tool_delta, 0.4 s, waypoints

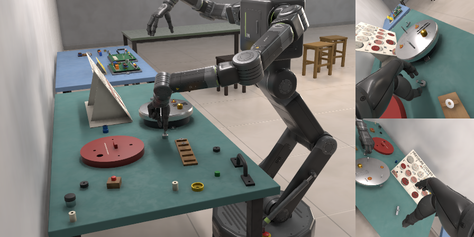R -89 252 1971, 0 100 0, -81 0 -58, 96, tips 15 -12 123, 21 106 124, 4 106 125, -13 107 122, -28 104 102. L -83 555 1462, 0 100 0, 29 0 -96, 36, tips 15 -21 124, 24 -72 125, 6 -72 125, -10 -40 66, -21 -39 60. Base. Camera 609, -2 34 94, 100 5 0

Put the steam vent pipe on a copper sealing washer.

R500500500t500500500i500500500m500500500r500500500l500500500 L503499539500499501501t501500500i501499500m500500500r500500500l500500500 B500500500
